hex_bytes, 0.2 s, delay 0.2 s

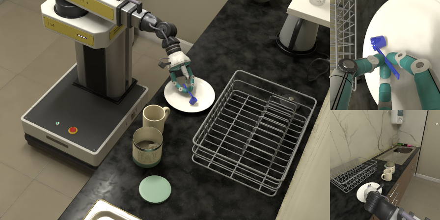R 173 1308 1324, 39 55 -74, -13 82 55, 3, tips 0 -9 146, 10 5 147, -7 4 146. Camera 1344, 5 73 68, 100 -6 0

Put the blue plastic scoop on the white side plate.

800800800800800800F148007C68058248127FC7D181A7FC
